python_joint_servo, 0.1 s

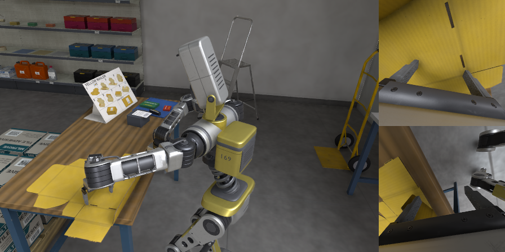R joints 81 13 -102 111 66 -79 1, 344 27 833, 17 6 -98, -96 -20 -18, 106. L joints 97 65 -122 104 83 -58 26, 432 330 816, 12 -3 -99, 25 97 0, 110. Torso joints 388. Base. Camera -433 944 1723, 47 -74 -48, -84 -54 3
right.servo_j([1.412, 0.219, -1.779, 1.936, 1.151, -1.376, 0.009])
right.gripper.move(0.106)
left.servo_j([1.686, 1.131, -2.121, 1.810, 1.448, -1.012, 0.460])
left.gripper.move(0.110)
torso.move(0.388)
base.move(0.000, 0.000, 0.000)

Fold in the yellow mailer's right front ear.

right.servo_j([1.443, 0.135, -1.750, 1.773, 1.233, -1.368, -0.207])
left.servo_j([1.669, 1.128, -2.133, 1.802, 1.448, -1.005, 0.460])
